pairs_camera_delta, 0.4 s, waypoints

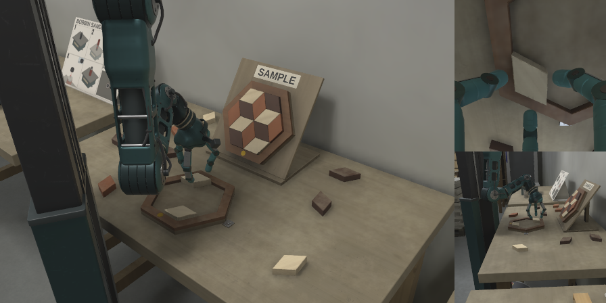R -92 53 1270, 4 86 51, -95 19 -24, 59, tips 0 -38 152, 33 19 153, -32 19 152. Base. Camera 747, -4 -86 -51

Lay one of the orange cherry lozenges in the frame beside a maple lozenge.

position x=-32 y=-74 z=+116 rotation rx=-0.8 ry=-12.3 rz=-7.5 grip=+8 thumb thumb_x=+0 thumb_y=-3 thumb_z=+0 index index_x=+3 index_y=+2 index_z=+0 middle middle_x=-3 middle_y=+2 middle_z=+0
